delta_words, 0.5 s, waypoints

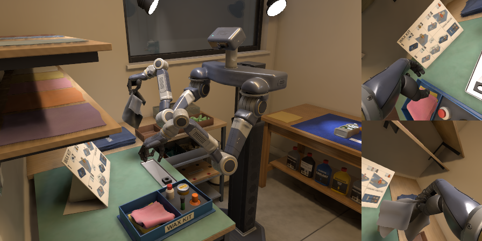R -295 360 1439, -36 93 6, -92 -36 13, 0, tips 15 36 125, 25 50 126, 3 48 125, -10 43 56, -22 42 51. L -142 555 997, -10 100 0, 99 10 -3, 44, tips 15 -17 124, 23 -76 125, 6 -76 125, -10 -40 66, -21 -39 60. Base. Camera 1576, -1 35 94, 100 3 0

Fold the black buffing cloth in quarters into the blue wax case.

R left 9 up 21 near 85 ccw 11 tipright 4t503525490i495487494m501490493r499500501l500500500 L right 0 close 1t500499500i500500500m500500500r500500500l500500500 B500500500
